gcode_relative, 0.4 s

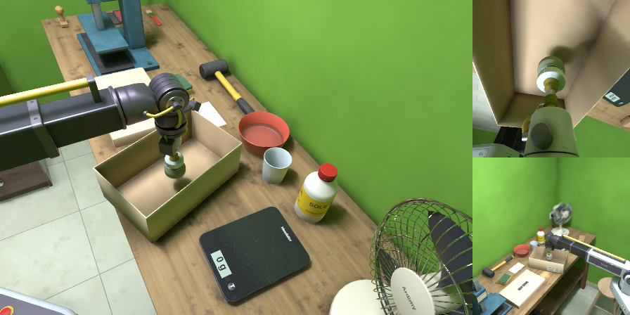R 531 -508 107, 0 0 -100, 0 -100 0, 0. Camera 66 -727 689, 66 9 -74, 24 -97 9

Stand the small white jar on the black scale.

G91 G1 X-23.7 Y-52.9 Z66.8
